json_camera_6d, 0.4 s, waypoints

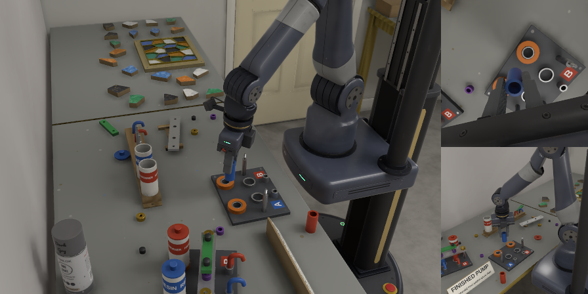R 24 44 1162, -12 79 60, 36 -53 76, 25. Base. Camera 808, 2 -82 -57
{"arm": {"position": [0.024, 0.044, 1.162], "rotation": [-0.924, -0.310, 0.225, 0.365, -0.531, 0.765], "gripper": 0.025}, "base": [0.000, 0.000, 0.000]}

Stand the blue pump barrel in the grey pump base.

{"arm": {"position": [0.090, 0.080, 1.164], "rotation": [-0.878, -0.363, 0.310, 0.465, -0.503, 0.728], "gripper": 0.019}, "base": [0.000, 0.000, 0.000]}
